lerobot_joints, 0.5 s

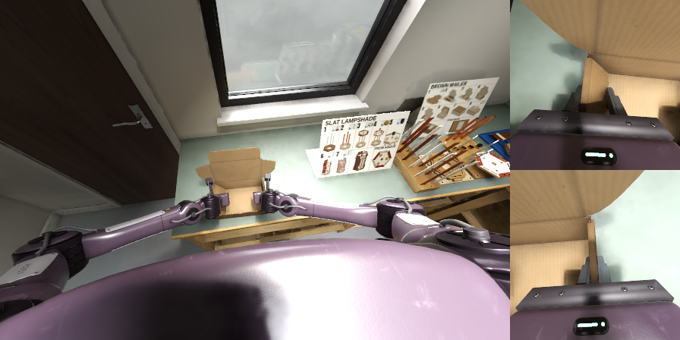R joints 26 35 -79 92 1 -57 82, 452 -99 25, 53 -1 -85, -2 -100 0, 9. L joints 34 40 -87 95 -5 -55 91, 459 115 40, 54 0 -84, -1 -100 0, 43. Torso joints 912. Base. Head -8 58. Camera 123 -10 788, 52 -7 -85, -14 -99 0
{"right_j1.pos": 25.8, "right_j2.pos": 35.2, "right_j3.pos": -79.3, "right_j4.pos": 91.9, "right_j5.pos": 0.8, "right_j6.pos": -56.7, "right_j7.pos": 81.5, "right_grip.pos": 8, "left_j1.pos": 34.1, "left_j2.pos": 39.5, "left_j3.pos": -86.8, "left_j4.pos": 95.0, "left_j5.pos": -5.3, "left_j6.pos": -55.2, "left_j7.pos": 91.4, "left_grip.pos": 39, "t1.pos": 911.7, "forward.pos": 0.0, "left.pos": 0.0, "turn_left.pos": 0.0, "pan.pos": -8.0, "tilt.pos": 58.1}

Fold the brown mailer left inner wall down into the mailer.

{"right_j1.pos": 26.2, "right_j2.pos": 35.4, "right_j3.pos": -80.6, "right_j4.pos": 91.9, "right_j5.pos": 2.3, "right_j6.pos": -56.1, "right_j7.pos": 80.9, "right_grip.pos": 0, "left_j1.pos": 33.8, "left_j2.pos": 40.4, "left_j3.pos": -87.0, "left_j4.pos": 94.3, "left_j5.pos": -4.7, "left_j6.pos": -53.5, "left_j7.pos": 91.0, "left_grip.pos": 12, "t1.pos": 911.5, "forward.pos": 0.1, "left.pos": 0.1, "turn_left.pos": 0.0, "pan.pos": -8.1, "tilt.pos": 58.0}
